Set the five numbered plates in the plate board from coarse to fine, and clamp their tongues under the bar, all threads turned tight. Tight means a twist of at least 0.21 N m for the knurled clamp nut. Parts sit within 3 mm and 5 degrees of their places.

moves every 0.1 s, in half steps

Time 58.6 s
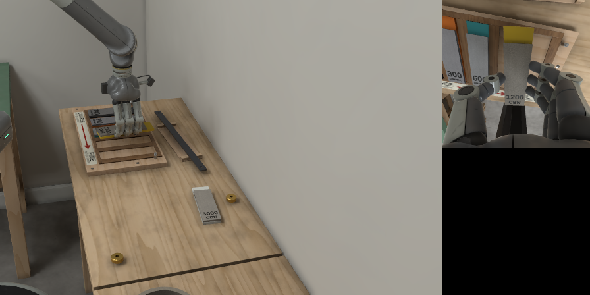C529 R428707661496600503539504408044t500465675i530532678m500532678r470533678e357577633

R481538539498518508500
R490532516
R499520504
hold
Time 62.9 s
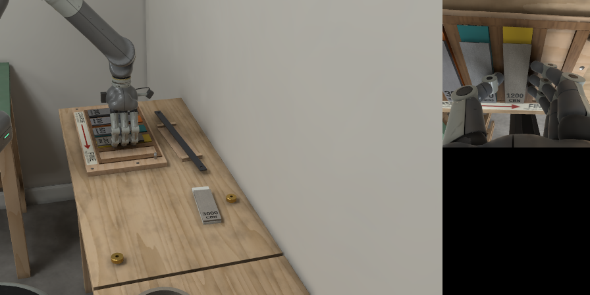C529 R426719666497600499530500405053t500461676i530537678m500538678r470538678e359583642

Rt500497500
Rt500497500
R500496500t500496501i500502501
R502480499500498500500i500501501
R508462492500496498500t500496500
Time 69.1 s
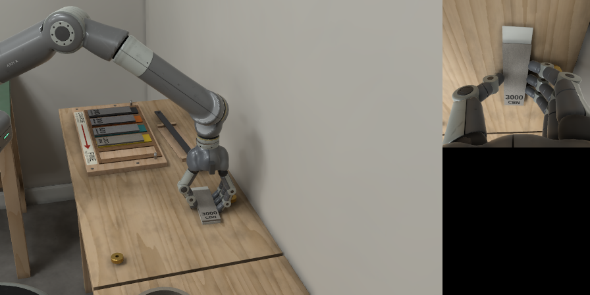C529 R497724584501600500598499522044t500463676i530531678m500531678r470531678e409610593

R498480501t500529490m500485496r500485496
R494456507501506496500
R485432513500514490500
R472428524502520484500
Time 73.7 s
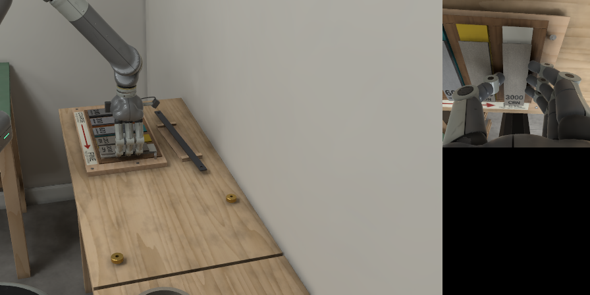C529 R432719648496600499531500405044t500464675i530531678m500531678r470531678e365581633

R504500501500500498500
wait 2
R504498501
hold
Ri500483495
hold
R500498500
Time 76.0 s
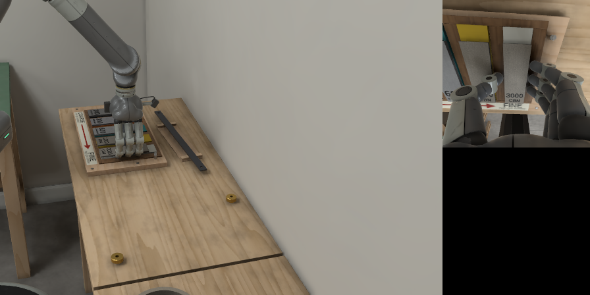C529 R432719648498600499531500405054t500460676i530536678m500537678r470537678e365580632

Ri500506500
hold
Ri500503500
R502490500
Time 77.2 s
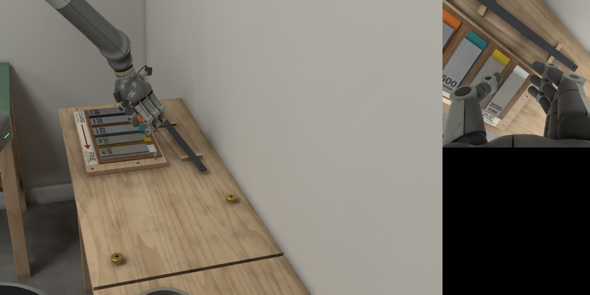C529 R445703658526595514579487440057t500459676i530540678m500539678r470539678e358572620

R554496541486430480500
R557500544479430495500
R557504546473432508500
R556506540472438516500
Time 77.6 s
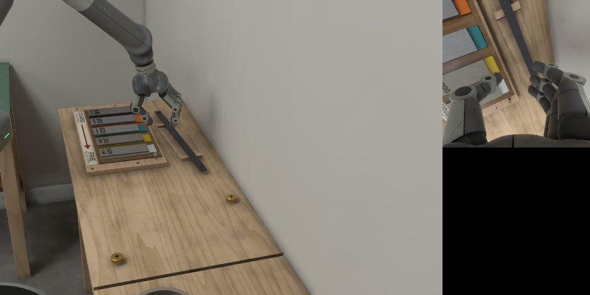C529 R459703669520597512598480498057t500459676i530540678m500539678r470539678e370579623

R551510537475446521500
R547512536480454524500
R544524533485458519500
R538536529491464514500
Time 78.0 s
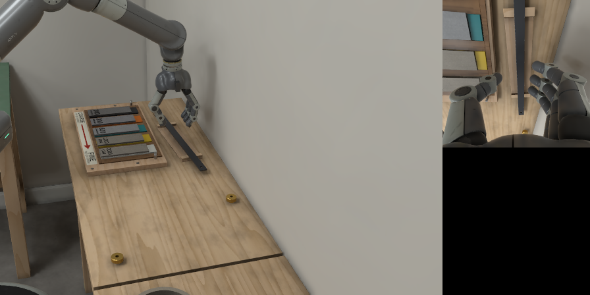C529 R468706676504600502595496532057t500459676i530540678m500539678r470539678e387595631

R524536520494480507500
R510528509
R501514502
hold
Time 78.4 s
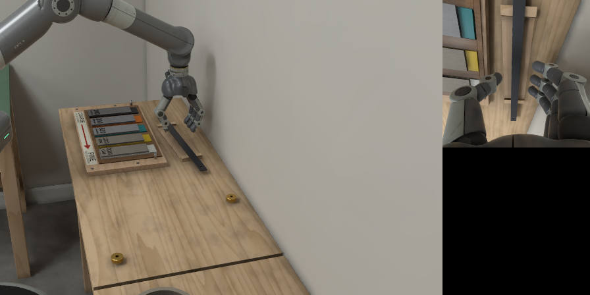C529 R471713678500600500592500540057t500459676i530540678m500539678r470539678e392603634

hold
hold
hold
R498510500t500504500i500496500m500496500r500496500
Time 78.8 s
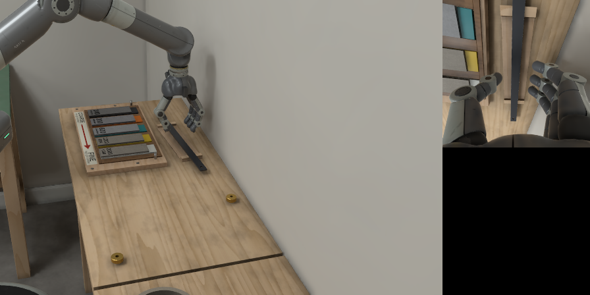C529 R471713679500600500592500540057t500459676i530539678m500539678r470539678e392603634

R498520500t500512500i500488500m500488500r500488500
R498530500i500488500
R500532500t500507499i500496499m500497499r500497499
R500530500t500502500i500498500m500498500r500498500
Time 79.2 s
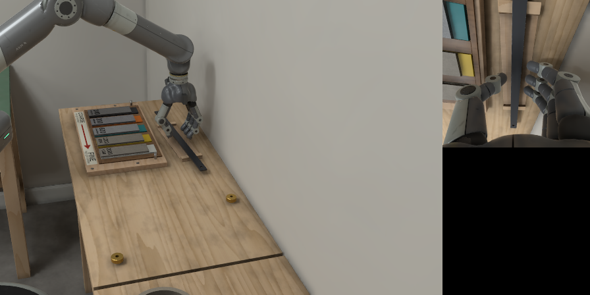C529 R471719679500600500592500540037t500469675i530529678m500530678r470530678e394606635

R500524500t500505499i500497499m500497499r500497499
R500518498t500514496i500491498m500491498r500491498
R500512498t500501500i500499500m500499500r500499500
R500506500t500507499i500496500m500496500r500496500
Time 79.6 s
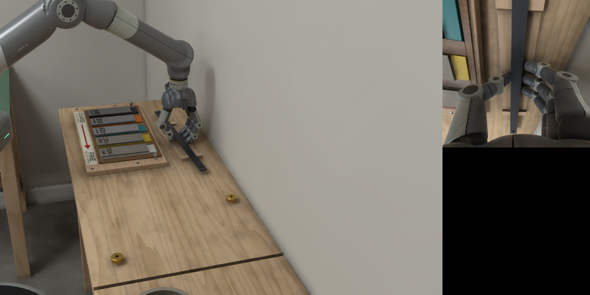C529 R471723678500600500592500540026t500476674i530525677m500525677r470525677e395607635

Rt500494502i500503501m500503501r500503501
Ri500502501m500502501r500502501
hold
hold
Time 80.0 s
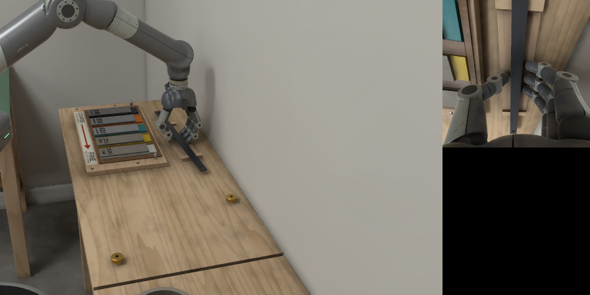C529 R471723679500600500592500540031t500472675i530526678m500526678r470526678e395608635

Rt500498501
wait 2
Rt500504500i500495500m500495500r500495500
hold
Rt500505500i500495500m500495500r500495500
Rt500504500i500495500m500495500r500495500
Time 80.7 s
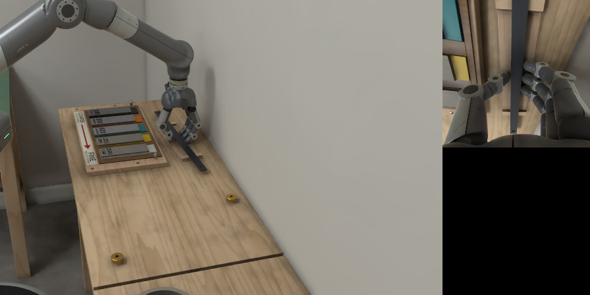C529 R471723678500600500592500540025t500474676i530522678m500522678r470522678e395608635

Rt500504500i500495500m500495500r500495500
Rt500504500i500495500m500495500r500495500
Rt500501500i500499500m500499500r500499500
Rt500505498i500498499m500498499r500498499
Rt500510496i500495498m500495498r500495498
Rt500513495i500493497m500493497r500493497
R500498500
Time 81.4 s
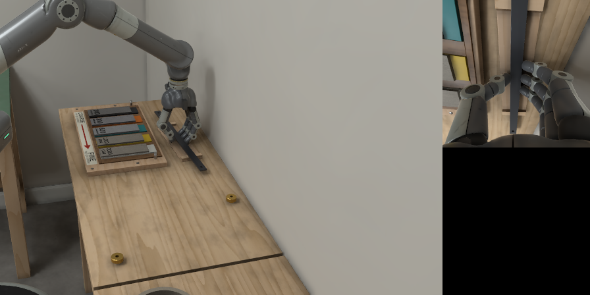C529 R471723678500600500592500540018t500477675i530519678m500519678r470519678e395608635

R500490500i500493498m500493498r500493498
R496476501t500512496
R491460502
R478452507500502500500
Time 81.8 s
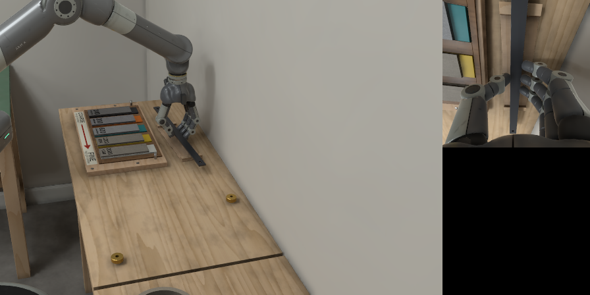C529 R469718679501600500592499540018t500478675i530519678m500519678r470519678e393605635

R459452515500504502500
R441460525500506502500
R430474529499508504500
R425490530495508513500
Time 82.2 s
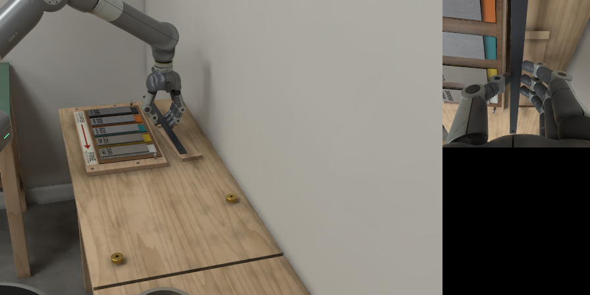C529 R458711684499600500593501536018t500477675i530519678m500519678r470519678e385596635

R429498531492506525500
R436506528492506527500
R447510523494504517500
R461512516496502509500
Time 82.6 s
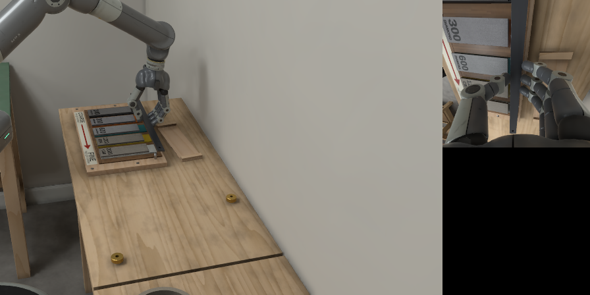C529 R442713690483598495593518531018t500478675i530519678m500519678r470519678e384599640

R478514507
R493512503
hold
hold
R498496500
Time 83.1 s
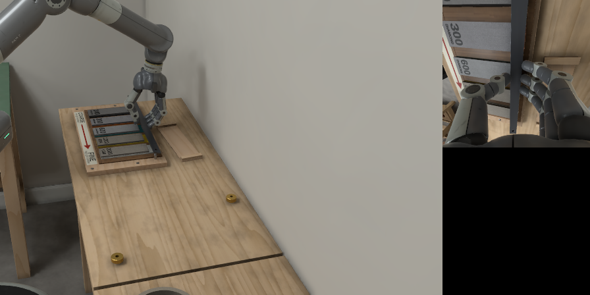C529 R441715691482598494593519531018t500478675i530519678m500519678r470519678e385600641

hold
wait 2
R502502500
R501506502
R500506500
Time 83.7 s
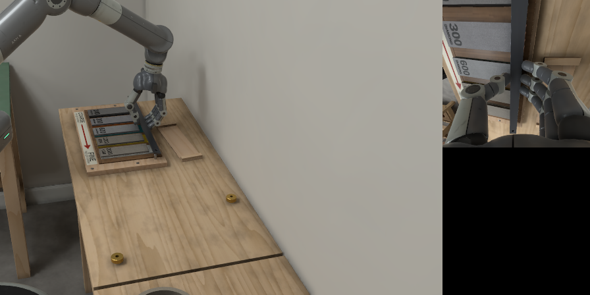C529 R441716691482598494593519531018t500478675i530519678m500519678r470519678e385601641

R498504500
R498504500
R500502500
R499500498
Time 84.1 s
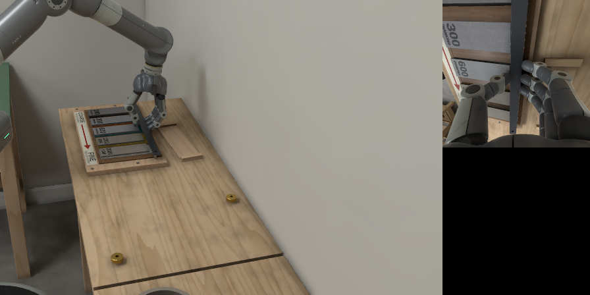C529 R440717691482598494593519531018t500478675i530519678m500519678r470519678e385601641

R499500496
R499500498
hold
R498496501
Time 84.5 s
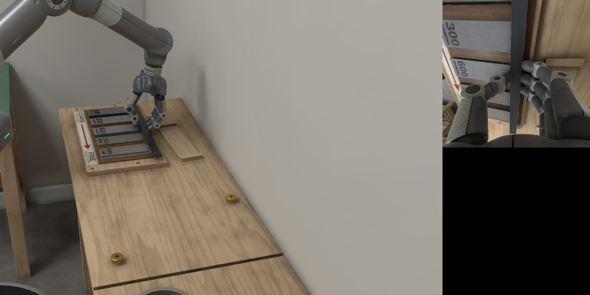C529 R440718691482598494593519531018t500478675i530519678m500519678r470519678e385601641

R497498503
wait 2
R500500500
hold
R502500500
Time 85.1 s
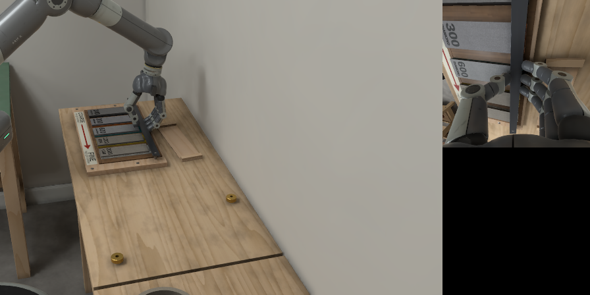C529 R440718691482598494593519531018t500478675i530519678m500519678r470519678e385601642

hold
hold
R500500500
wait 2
R500498500500500500500
hold
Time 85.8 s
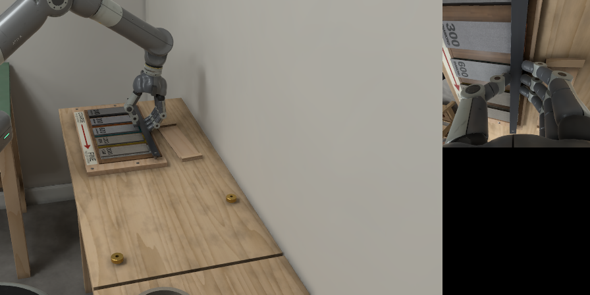C529 R440718691481598494593520531018t500478675i530519678m500519678r470519678e385602642

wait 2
R500500500t500507498i500496499m500496499r500496499
Rt500501500i500499500m500499500r500499500
Rt500499500i500501500m500501500r500501500
Rt500497500i500502500m500502500r500502500
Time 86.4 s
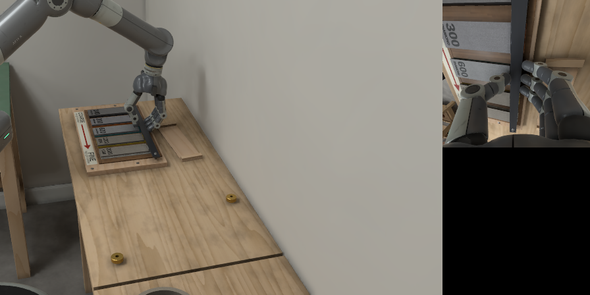C529 R440718691481598494593520531020t500477676i530520679m500520679r470520679e385602642

Rt500496500i500504500m500504500r500504500
Rt500493500i500508500m500508500r500508500
Rt500494500
Rt500497500
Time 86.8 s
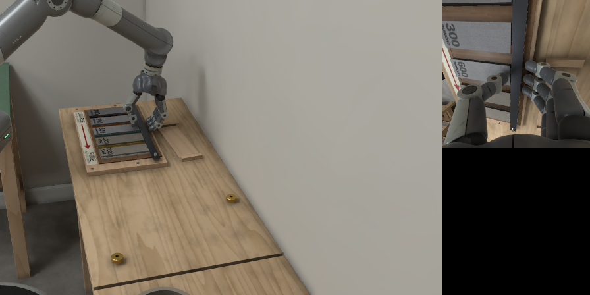C529 R440718691482598494593519531032t500471676i530526678m500526678r470526678e385601642

Rm500503500r500503500
Rm500501500
R500498500r500500499
R500494500r500499500
R500486498503500495500
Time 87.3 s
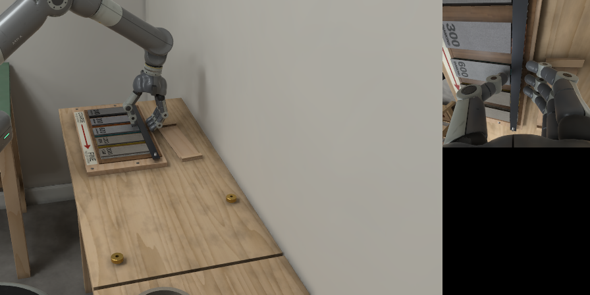C529 R440717691482598494593519531034t500470676i530528678m500528678r470528678e385601642

R499472498506500485500
R494464499507500479500
R496464499507500479500
R499470498504500484500
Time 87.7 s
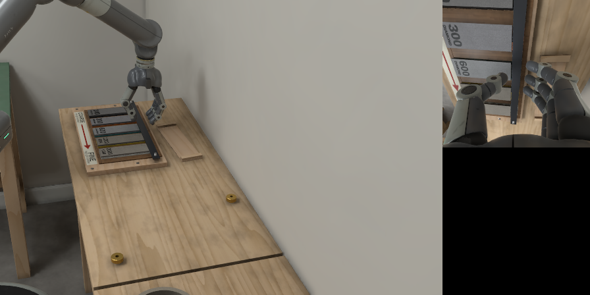C529 R440711691495600499595505531034t500470676i530528678m500528678r470527678e377591638

R500480498502500490500
R500488500501500494500
hold
hold
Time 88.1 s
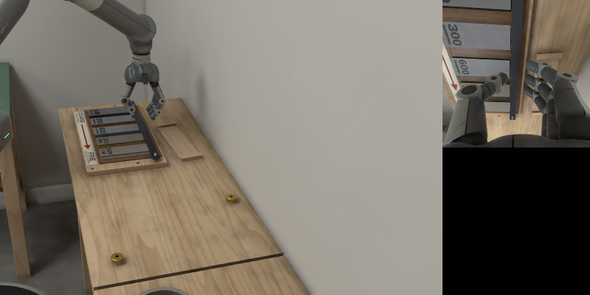C529 R440708691500600500595500531034t500470676i530528678m500528678r470527678e374588637

hold
Rt500498501i500503501m500501500r500503501
Rt500486505i500521504m500514504r500521504
Rt500464507i500551502m500536505r500552502
Rt500449502i500582484m500550501r500583485
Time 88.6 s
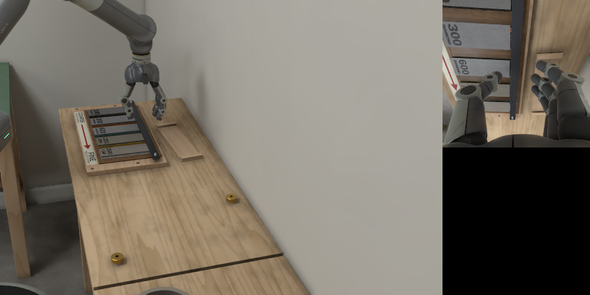C529 R440708691500600500595500531060t500458680i530549683m500542683r470548683e374588637

Rt500453497i500574476m500548496r500574476
Rt500466493i500547477m500531494r500546477
Ri500519487r500519486
Rt500490496i500507494r500508493
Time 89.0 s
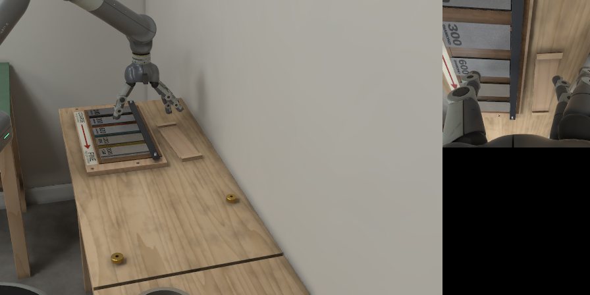C529 R440708691500600500595500531152t500411677i530622659m500589678r470622659e374588637

Rt500495498
R500496498t500504499m500494500
R501484496t500512500m500488500
R506474491500498500500t500512500m500488500
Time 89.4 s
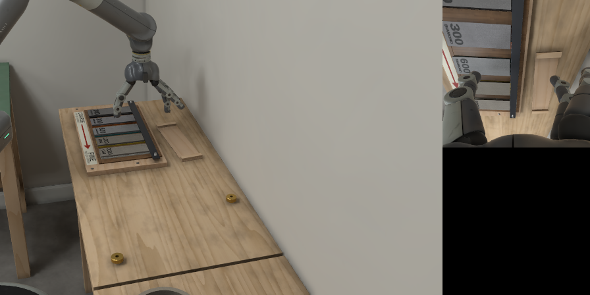C529 R440705690500600500595500531141t500416676i530624657m500581679r470625657e374588636

R515468479502494499500t500510500m500489500
R525468465503488495500t500507500m500489500
R532472450507480487500t500506500m500489500
R538478441511474480500t500506500m500489500
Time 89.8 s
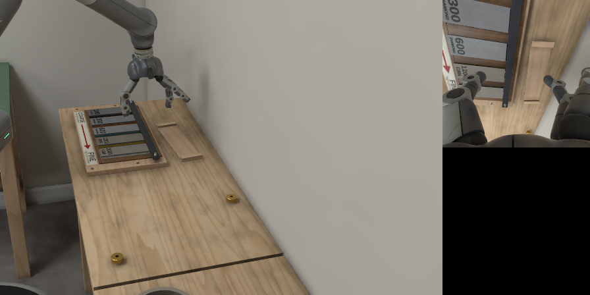C529 R447699682507600505590492543119t500425677i530624657m500568678r470625657e372583629

R542484436512472474500t500507499m500489499
R542490436512470468500t500507500m500489500
R541494438509470463500t500508499m500488500
R539496439505470462500t500508499m500487500
